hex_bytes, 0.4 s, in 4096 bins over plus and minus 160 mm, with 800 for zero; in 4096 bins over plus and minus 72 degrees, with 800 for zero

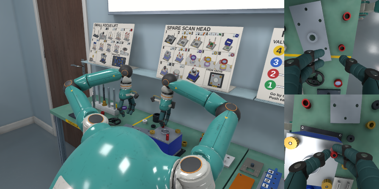R 109 510 981, -9 99 10, 43 -5 90, 3, tips 0 -10 145, 12 9 147, -12 12 146. L -84 497 1073, 0 100 -1, -65 -1 -76, 28, tips 0 23 145, 12 -22 146, -12 -22 147. Base. Camera 651, 0 34 94, 100 0 0

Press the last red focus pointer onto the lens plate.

800800800800800800E7280079A81280085B808800865815800800800800800800C66800800800800800800800800800800800800
